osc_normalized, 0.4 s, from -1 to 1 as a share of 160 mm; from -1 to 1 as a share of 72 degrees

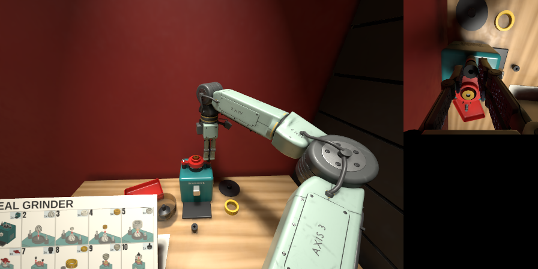R 720 166 222, 0 0 -100, -89 -45 0, 24. Base. Camera 242 30 577, 83 29 -47, 33 -94 0

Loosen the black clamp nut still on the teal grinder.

[0.005, -0.002, 0.002, 0.000, -0.002, 0.694, 0.74, 0.000, 0.000, 0.000]
